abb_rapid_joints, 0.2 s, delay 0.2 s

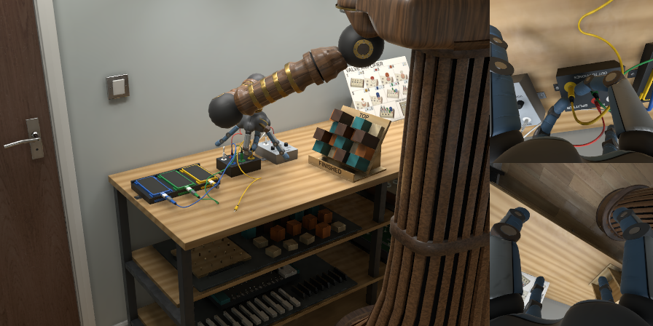R joints 100 82 -89 134 85 -96 -57, 411 -497 283, 0 0 -100, 0 100 0, 195, tips 0 -110 179, 109 0 179, 0 109 179, -109 0 179. L joints 63 62 -98 103 56 -89 1, 645 345 65, 6 6 -100, -75 66 0, 24, tips 0 22 162, 143 0 160, 0 -22 162, -140 0 163. Torso joints 412. Base. Camera -1331 1165 938, 85 -34 -39, -38 -93 -1
T_ROB_R: MoveAbsJ [100.5,82.1,-89.3,133.7,84.6,-95.9,-57.1], vmax, fine, tool0;
T_ROB_R: g_MoveTo 195.4;
T_ROB_R: Set_thumb [0.0,-109.6,178.9];
T_ROB_R: Set_index [109.5,0.0,179.0];
T_ROB_R: Set_middle [0.0,109.4,179.0];
T_ROB_R: Set_ring [-109.4,0.0,179.0];
T_ROB_L: MoveAbsJ [63.5,62.1,-98.0,102.7,56.0,-88.8,0.5], vmax, fine, tool0;
T_ROB_L: g_MoveTo 23.5;
T_ROB_L: Set_thumb [0.0,21.6,162.5];
T_ROB_L: Set_index [142.9,-0.1,160.4];
T_ROB_L: Set_middle [0.1,-21.5,162.3];
T_ROB_L: Set_ring [-140.3,0.2,162.6];
Set_torso [411.9];
Set_base [0.0,0.0,0.0];

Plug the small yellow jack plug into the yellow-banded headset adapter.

T_ROB_R: Set_index [109.4,0.0,179.0];
T_ROB_L: MoveAbsJ [63.5,64.0,-94.9,105.6,58.6,-92.4,1.5], vmax, fine, tool0;
T_ROB_L: g_MoveTo 23.8;
T_ROB_L: Set_thumb [0.0,21.8,161.8];
T_ROB_L: Set_index [146.7,-0.1,157.1];
T_ROB_L: Set_middle [0.1,-22.2,162.1];
T_ROB_L: Set_ring [-146.2,0.2,157.8];
